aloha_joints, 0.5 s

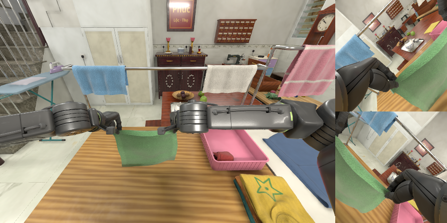R joints 106 33 -95 120 53 -77 84, 514 -24 1065, 23 5 -97, 96 17 24, 0, tips 12 33 104, 16 47 105, 3 45 106, -10 40 102, -23 41 92. L joints 118 63 -109 128 57 -61 68, 514 198 1064, 24 -4 -97, -96 12 -24, 1, tips 14 -30 105, 19 -43 106, 7 -44 107, -10 -38 102, -24 -40 92. Torso joints 690. Base. Head 0 32. Camera 143 1 1382, 85 0 -53, 0 -100 0
[2.064, 1.107, -1.905, 2.235, 1.000, -1.073, 1.193, 0.01, 0.014, -0.030, 0.105, 0.019, -0.043, 0.106, 0.007, -0.044, 0.107, -0.010, -0.038, 0.102, -0.024, -0.040, 0.092, 1.850, 0.569, -1.653, 2.095, 0.926, -1.345, 1.464, 0.00, 0.012, 0.033, 0.104, 0.016, 0.047, 0.105, 0.003, 0.045, 0.106, -0.010, 0.040, 0.102, -0.023, 0.041, 0.092, 0.690, 0.000, 0.000, 0.000, 0.001, 0.557]

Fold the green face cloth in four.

[2.077, 1.127, -1.900, 2.272, 1.001, -1.090, 1.202, 0.00, 0.017, -0.065, 0.087, 0.015, -0.024, 0.096, 0.004, -0.032, 0.100, -0.010, -0.039, 0.102, -0.024, -0.040, 0.092, 1.908, 0.569, -1.696, 2.124, 0.951, -1.333, 1.504, 0.00, 0.017, 0.063, 0.087, 0.017, 0.031, 0.098, 0.004, 0.035, 0.101, -0.010, 0.040, 0.102, -0.023, 0.041, 0.092, 0.690, 0.000, 0.000, 0.000, 0.001, 0.559]
